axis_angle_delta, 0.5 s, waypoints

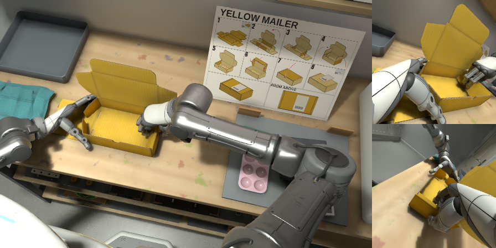R 501 -33 35, 0 0 -100, 0 100 0, 24, tips 16 36 132, 24 76 134, 7 75 133, -12 46 63. L 486 159 31, -3 -87 -50, -100 3 0, 104, tips 8 14 131, 28 -155 105, 7 -148 125, -19 -157 105. Base. Camera 101 -188 969, 43 7 -90, 20 -98 2

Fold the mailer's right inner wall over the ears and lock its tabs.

right position: 0.0 0.0 0.6; gripper: 3.8; thumb: -0.2 -1.1 0.2; index: 0.1 0.3 0.1; middle: 0.0 0.2 0.3; ring: 0.1 -0.2 0.9
left position: 0.0 0.0 -0.1; rotation: -0.23 0.19 0.95 0.1; thumb: 0.0 -0.5 0.2; index: 0.0 0.0 0.0; middle: 0.0 0.4 0.4; ring: -0.1 0.0 0.1
